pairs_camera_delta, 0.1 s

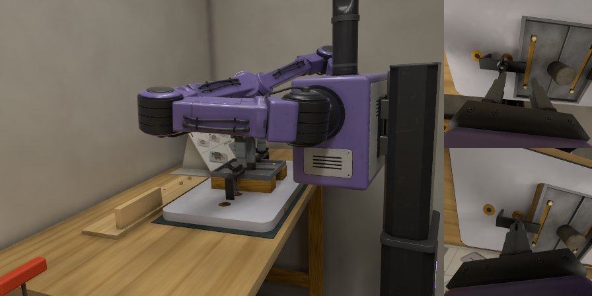R 137 -4 1254, 5 98 19, -1 19 -98, 3. L 71 37 1053, 5 98 19, 47 -19 86, 49. Base. Camera 363, -6 -98 -20

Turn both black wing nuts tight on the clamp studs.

R: position x=-1 y=-1 z=+0 rotation rx=+1.9 ry=+32.7 rz=+5.9 grip=-3 | L: position x=-32 y=+4 z=-12 rotation rx=-0.8 ry=-12.6 rz=-2.9 grip=+1 | base forward=+0 left=+0 turn_left=+0.0
